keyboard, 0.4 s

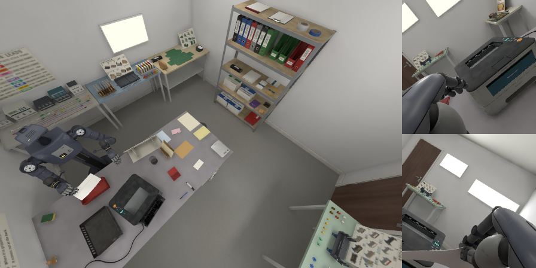R -1011 1313 159, 66 71 -23, 64 -70 -31, 0, tips 12 38 125, 21 48 125, 3 49 126, -13 47 122, -28 49 110. L -825 1418 461, 18 93 -31, -69 34 64, 96, tips 15 12 123, 21 -106 124, 4 -106 125, -13 -107 121, -28 -103 103. Base. Camera 1700, 5 86 50, 100 -6 0

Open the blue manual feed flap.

B 0 0 4.1
